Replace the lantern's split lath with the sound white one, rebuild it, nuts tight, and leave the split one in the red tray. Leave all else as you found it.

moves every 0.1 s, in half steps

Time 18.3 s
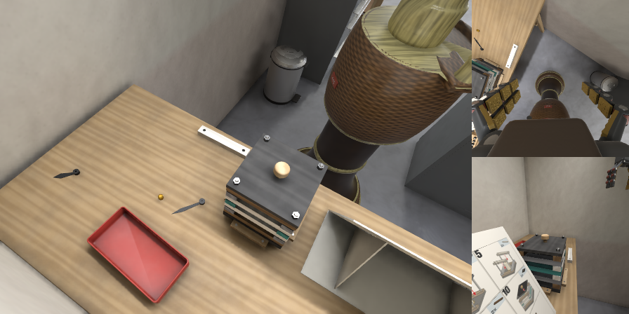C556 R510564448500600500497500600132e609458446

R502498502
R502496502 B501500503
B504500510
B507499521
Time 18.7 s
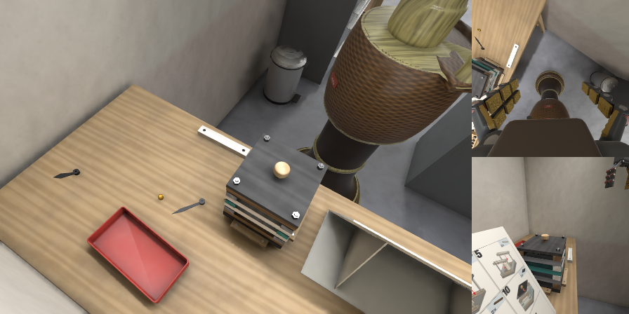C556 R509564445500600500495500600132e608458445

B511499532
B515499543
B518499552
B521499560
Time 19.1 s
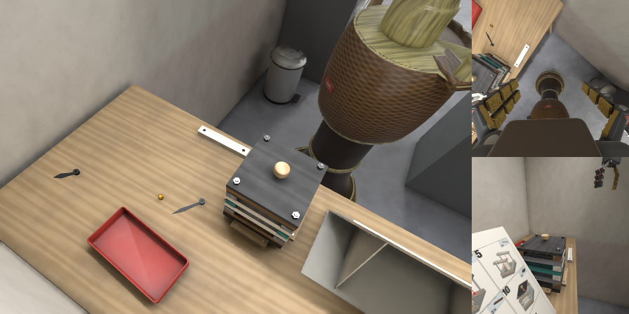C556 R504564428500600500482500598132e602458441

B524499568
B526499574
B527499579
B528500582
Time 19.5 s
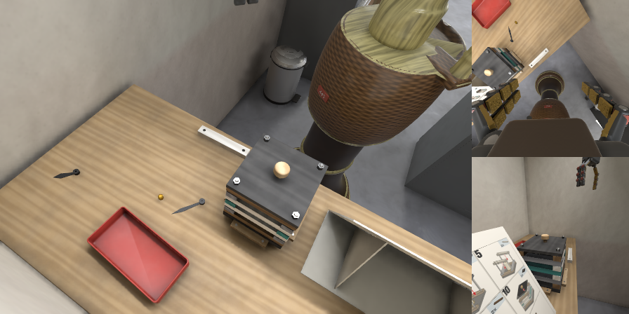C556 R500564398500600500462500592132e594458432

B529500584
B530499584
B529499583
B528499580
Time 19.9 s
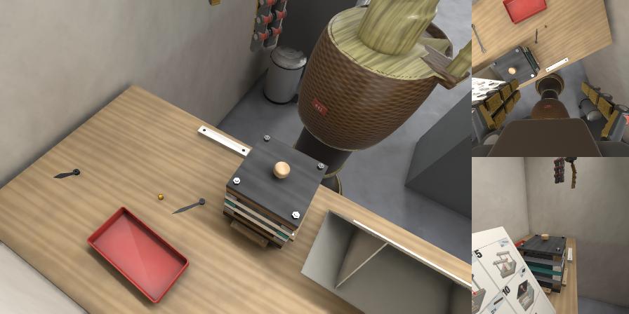C556 R503564364500600500441500581132e587458419

B526499576
B525499571
B522499564
B519499555
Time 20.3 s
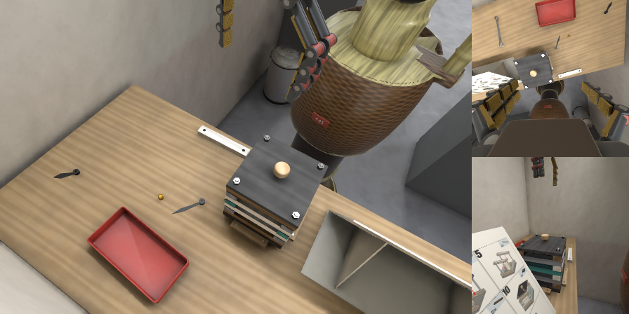C556 R512564337500600500426500568132e583458408

B516499546
B513500536
B509500526
B505500515
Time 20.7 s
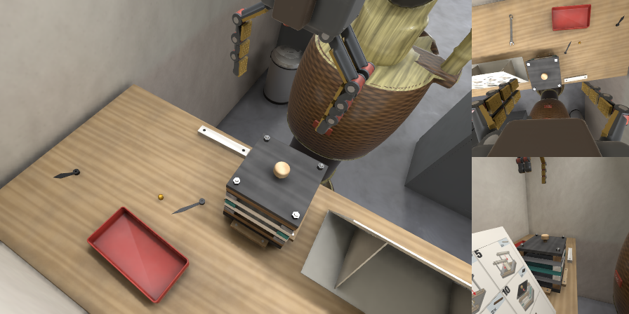C556 R519564325500600500420500560132e582458401

hold
hold
hold
hold
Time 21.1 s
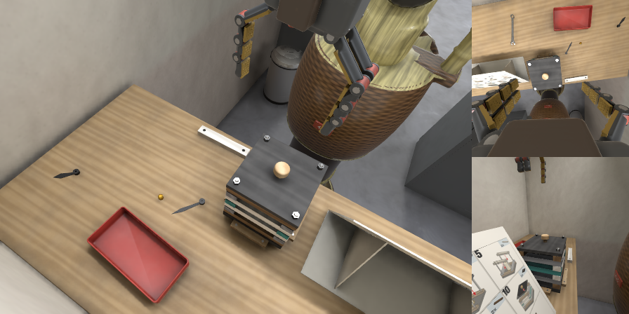C556 R519564325500600500420500560132e582458401

hold
hold
hold
hold
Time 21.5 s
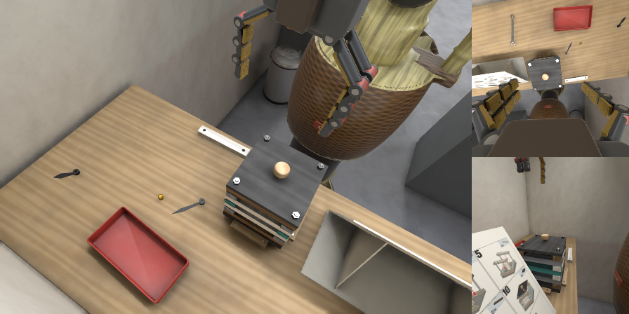C556 R519564324500600500420500560132e582458400

R506496521500508500460
R509498539500518500460
R513498555500542500460
R515500562500566500500
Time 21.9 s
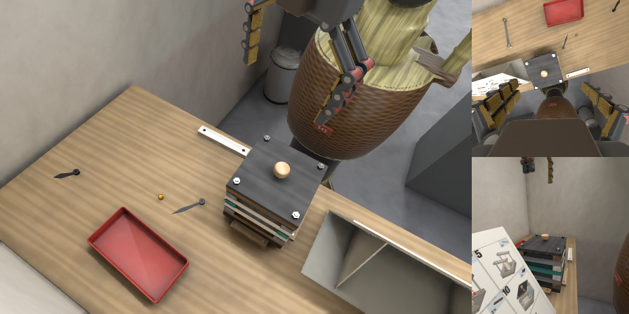C556 R521564332500600499435501576131e585457405

R515508564500586500500
R516518560502596500460
R513530555502600500460
R512538549502602500460
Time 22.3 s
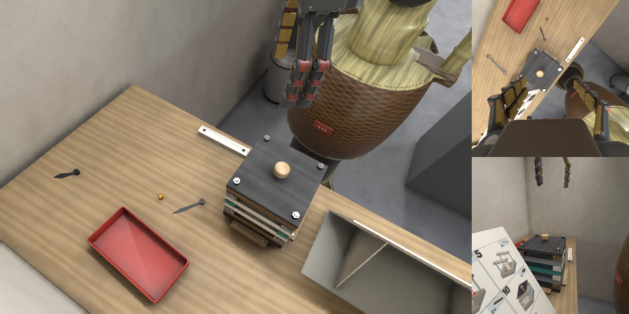C556 R524569344500600500498500600100e590456411

R511548543500602500460
R510552537500602500460
R509554531500602500460
R506556525500602500460
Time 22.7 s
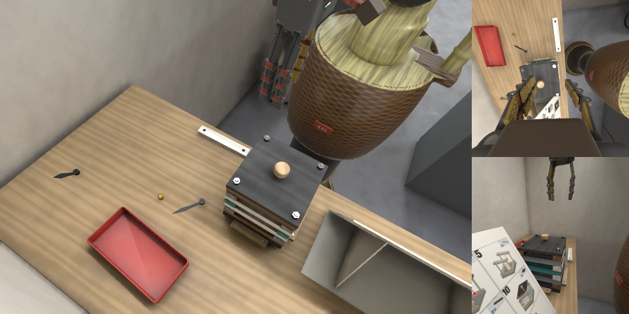C556 R525580350500600500566500575064e590457413

R505558519500600502460
R505560517500600502468
R504562513500602500500
R504562511500602500500
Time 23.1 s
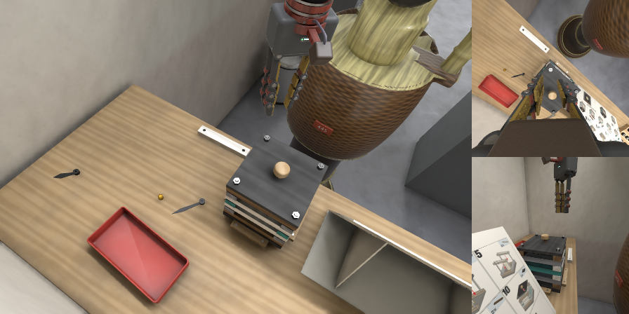C556 R526594353501600500599499512028e586459409

R502562510500600502500
R501560508500594502500
R503560506498572502500
R503556504498548502500
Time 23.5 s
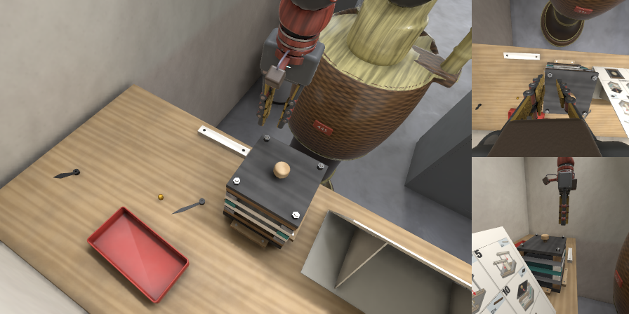C556 R526607354500600500589500455027e580463404

R503544504498524500500
R503528504500508500500
R500512502
R500504502
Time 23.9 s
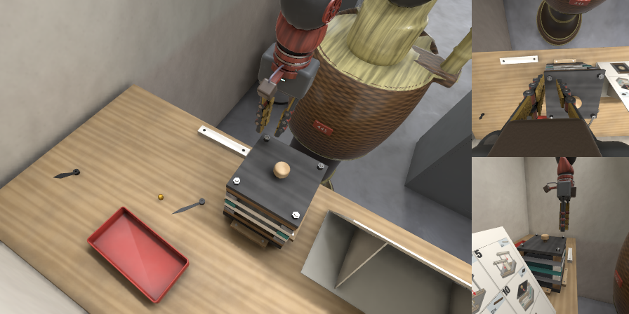C556 R526613354500600500586500449027e577465401

hold
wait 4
R501496504
R501494506
hold
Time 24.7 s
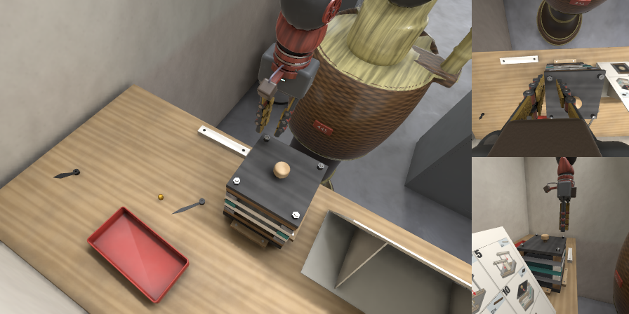C556 R526613354500600500586500449027e577465401

hold
hold
hold
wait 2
R501512504
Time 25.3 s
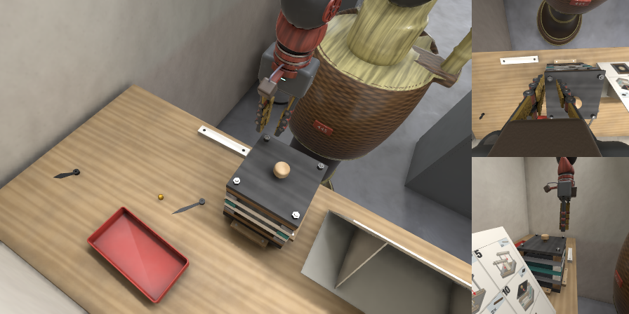C556 R526613355500600500586500449027e577465401

R499526504500502500500
R499534504
R498530502498500500473
R500524502
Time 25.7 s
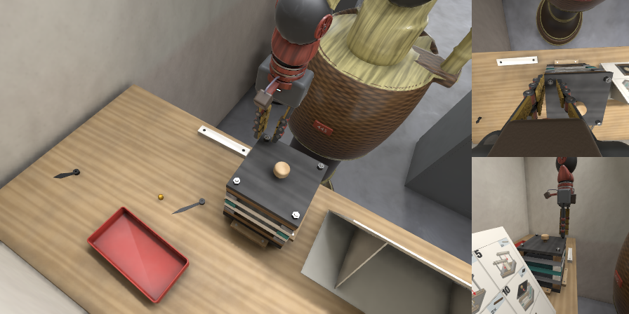C556 R526620355500600500586500448027e574468398

R502518502
hold
R500500502
hold
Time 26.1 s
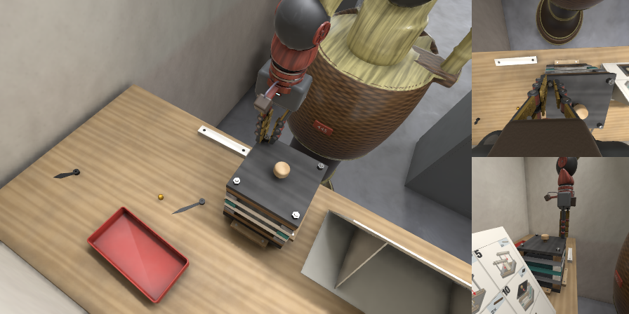C556 R526622355500600500586500448013e572469397

hold
hold
hold
R501496504500452500500
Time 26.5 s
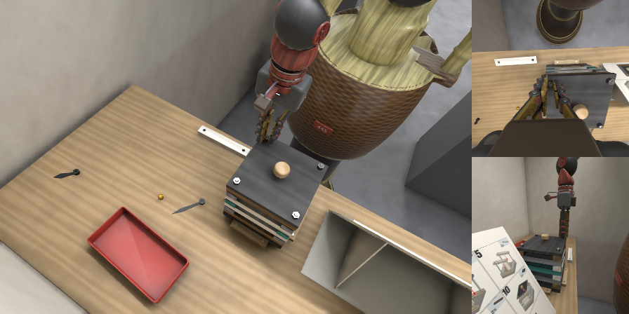C556 R526622355500600500587500450011e572469397

R501496504500404500500
R501496504500380500500
R500496502500378500500
R500496502500378500500e499504496
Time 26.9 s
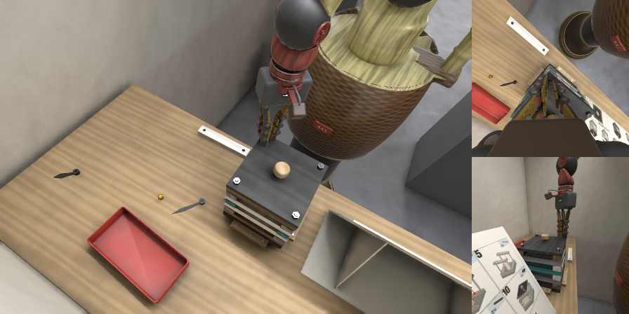C556 R526622355500600500595500532011e572469397

R500496502500378500500
R500496502500378500500
R500496502500378500500
R500496502500378500500
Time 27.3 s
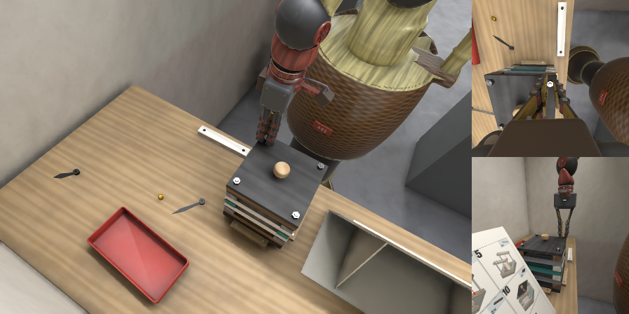C556 R526622355500600500536500593011e573469397

R500496502500378500500
R500496502500378498500
R502496502500378498500
R502496502500378500500
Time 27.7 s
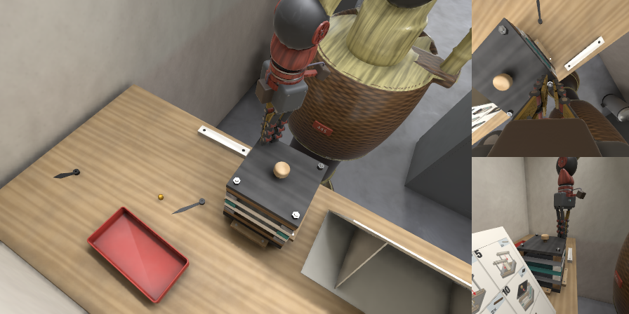C556 R526622355500600500452500588011e572469397

R502496502500378500500
R502496502500378500500
R502496502500378500500
R502496502500378500500
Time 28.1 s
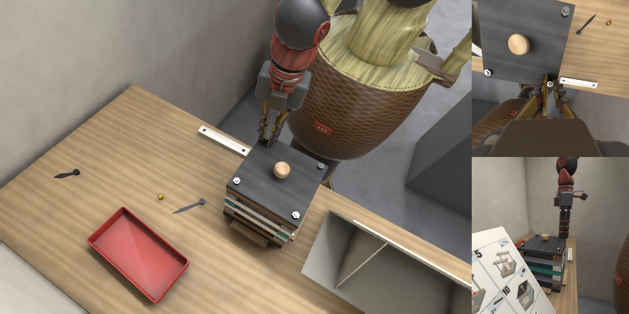C556 R526622355500600500402500520011e572469397

R502496502500378500500
R503496504500378500500
R503496504500378500500
R503496504500378500500
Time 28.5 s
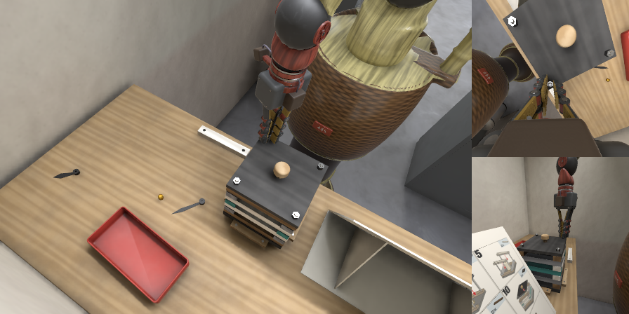C556 R526622355500600499422499438011e572468397

R503496504500376500500
R503496504502378500500
R503496504502386500510
R503496504500426500508
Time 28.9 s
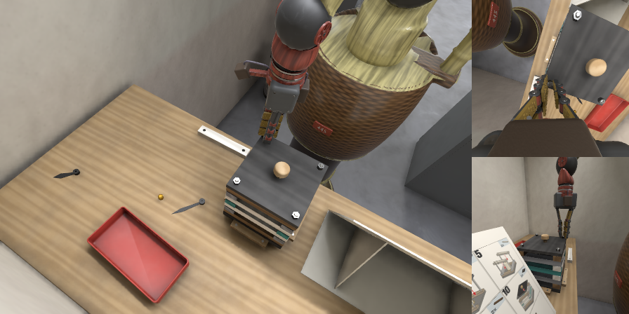C556 R526622355499600500493500400011e572468397

R501496504500470498500
hold
hold
hold
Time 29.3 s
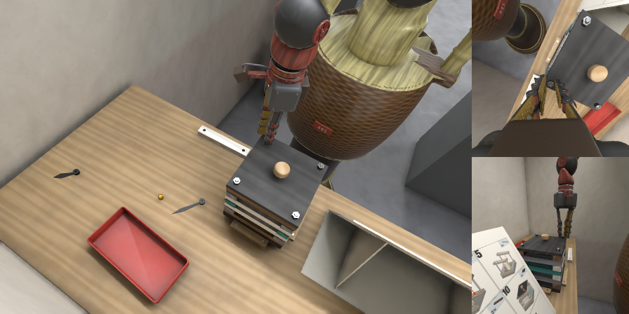C556 R526621355500600500498500400019e572468397

hold
hold
R502498502500550502500
R502498502500600502500
R502498502500624500500
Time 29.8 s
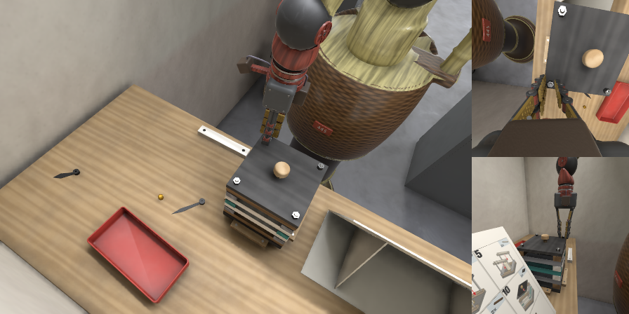C556 R526622355500600500455500411019e572468397

R500498502500626500500
R498498502500626500500
R500496502500626500500
R501496504500626500500
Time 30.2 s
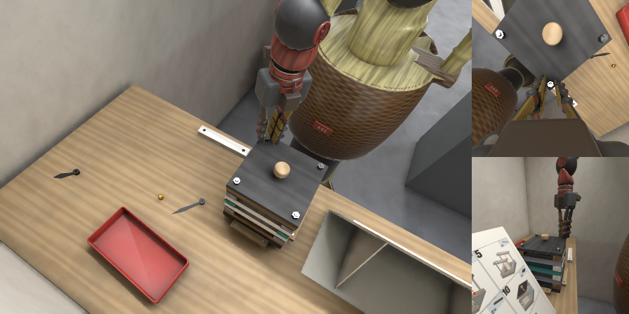C556 R526622355500600500402500480019e572468397

R501496504500624500500
R500498502500624502500
R500498502500626502500
R500498502500626500500
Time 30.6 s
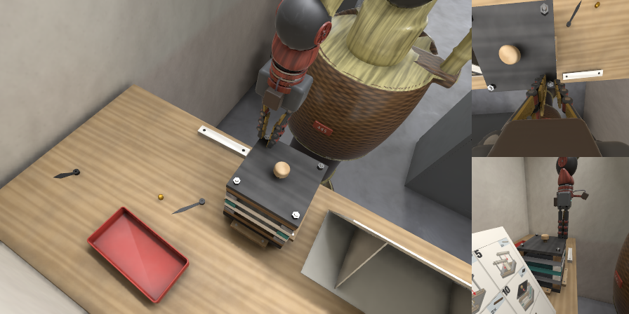C556 R526622355500600500423500564019e572468397

R500496502500626500500
R500496502500626500500
R500496502500626500500
R500496502500626500500
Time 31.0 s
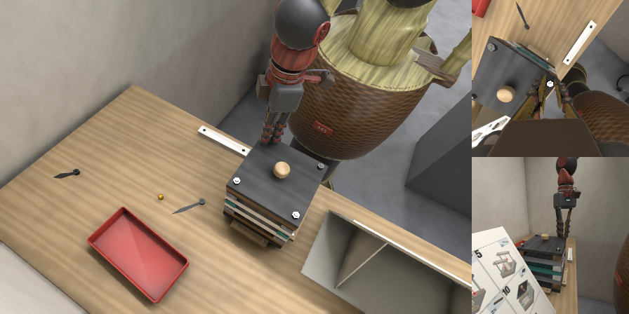C556 R526622355500600500502500600019e572468396

R500496502500624502500
R500498502500624502500
R502498502498626502500
R500498502498626500500
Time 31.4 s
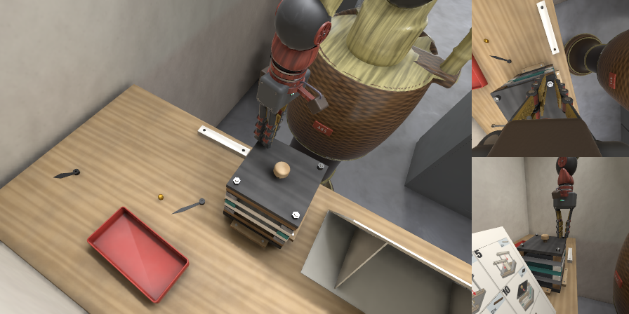C556 R526622355500600500579500561019e572468396

R500496502500626500500
R500496502500626500500
R500498502500622500489
R501498504500608500500
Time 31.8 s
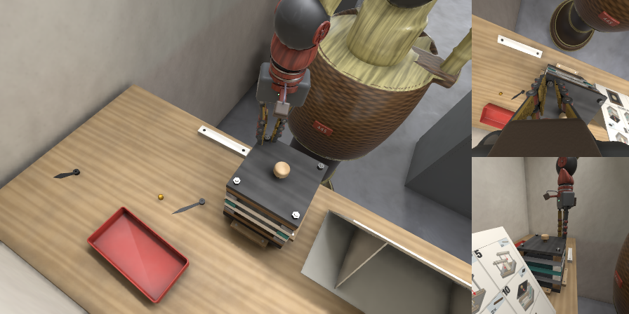C556 R526622355500600500598500478019e572468396

R500496502500588502500
R500496502500552502500
R502498502500520500500
hold
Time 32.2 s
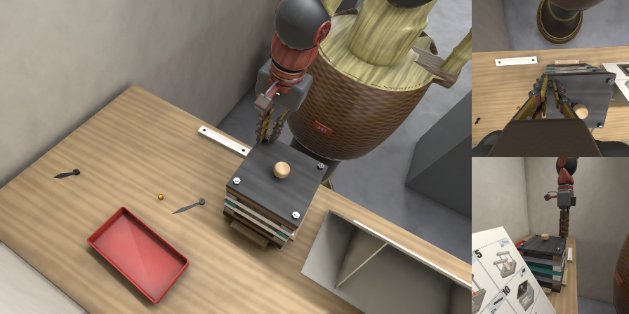C556 R526621355500600500586500448012e572468396

hold
hold
R501498504500500500496
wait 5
R501498504500452500500
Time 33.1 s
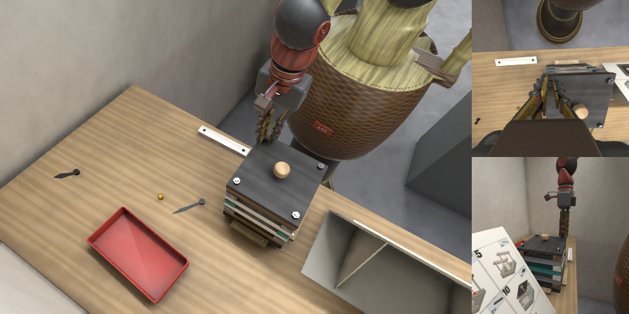C556 R526621355500600500587500450012e572468396

R501498504500404500500
R500498502500380500500
R500498502500378500500
R500498502500376500500
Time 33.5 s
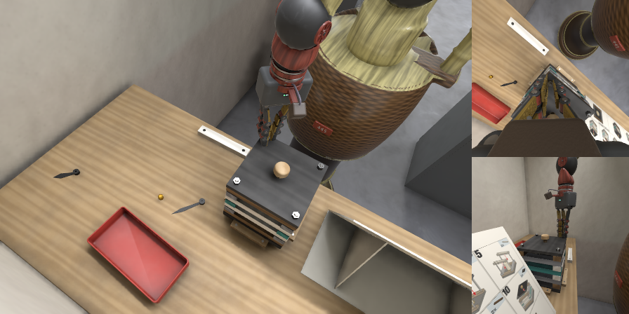C556 R526621355500600500595500532012e572468396

R500498502500376498500
R500498502500378498500
R500498502500378500500
R500498502500378500500
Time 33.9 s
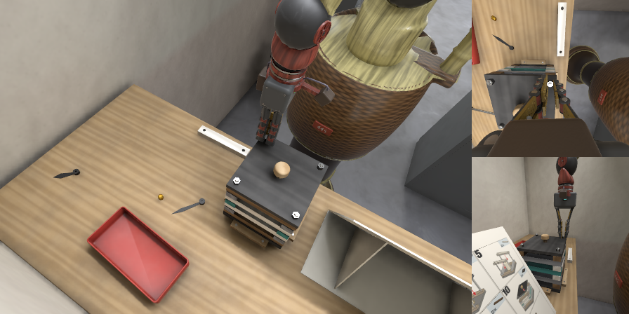C556 R526621355500600500536500593012e572468396

R500498502500378500500
R500498502500378498500
R502498502500378498500
R502498502500378500500
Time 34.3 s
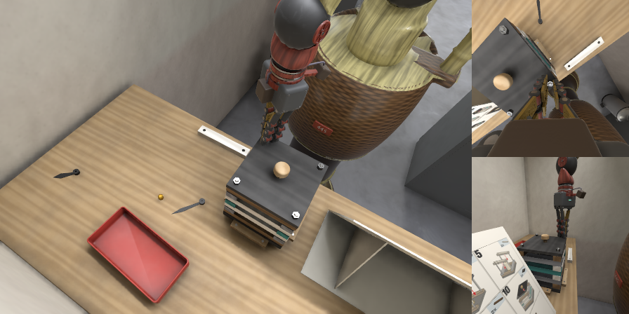C556 R526621355500600500452500588012e571468396

R502498502500378500500
R502498502500378500500
R502498502500378498500
R502498502500378498500
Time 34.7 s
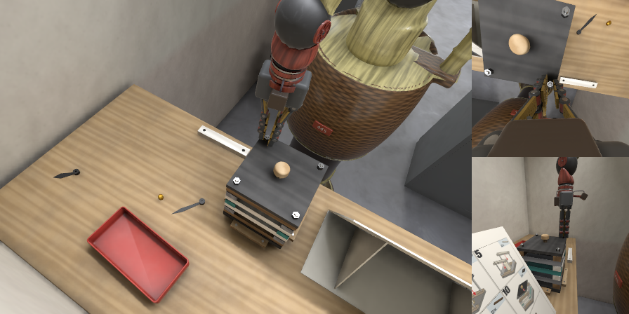C556 R526621355500600500402500519012e571467396

R502498502500378500500
R502498502500378500500
R503498504500378500500
R503498504500378500500
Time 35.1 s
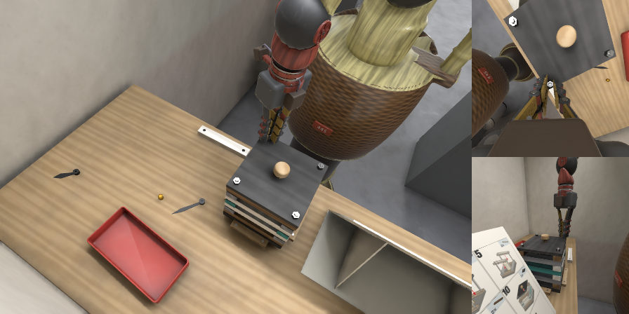C556 R526621355500600500422500437012e571467396

R503498504500378500500
R503498504500378500500
R503498504500386498510
R503498504500426498508
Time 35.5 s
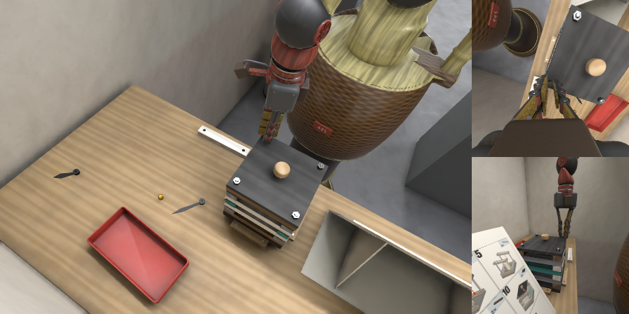C556 R526621355500600499493499400012e571467396

R501498504500470500500
hold
hold
R500496500
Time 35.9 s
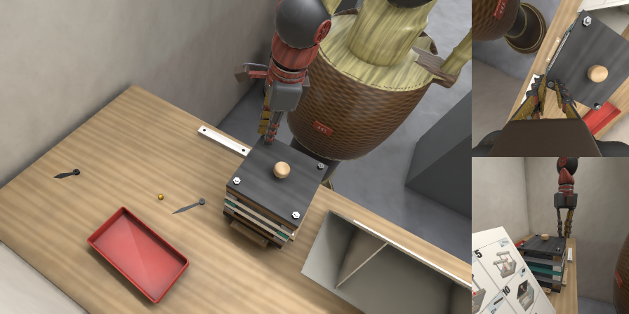C556 R526621355500600500498500400020e571467396

hold
hold
hold
R500498502500550500500
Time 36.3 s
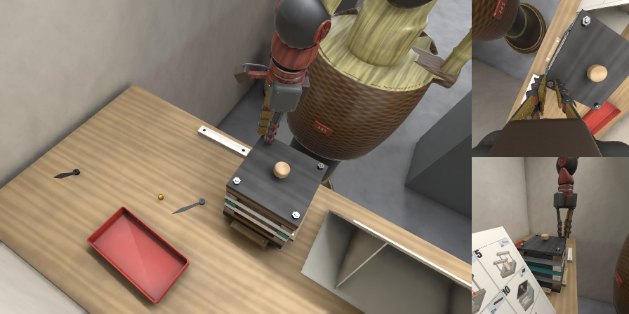C556 R526621355500600500496500400020e571467396

R500498502500600500500
R500498502500624500500
R501496504500626500500
R501496504500626500500
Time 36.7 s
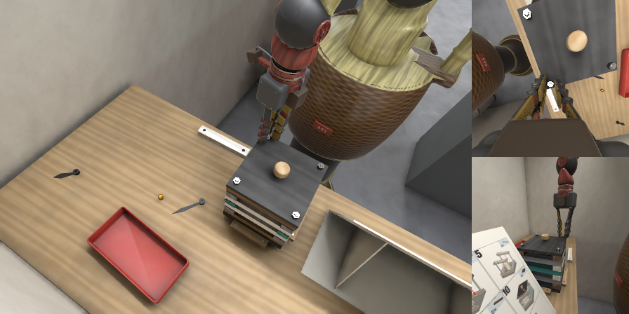C556 R526621355500600500421500439020e571467396

R500496502500626500500
R500498502500626500500
R500498502500626500500
R502498502500624500500
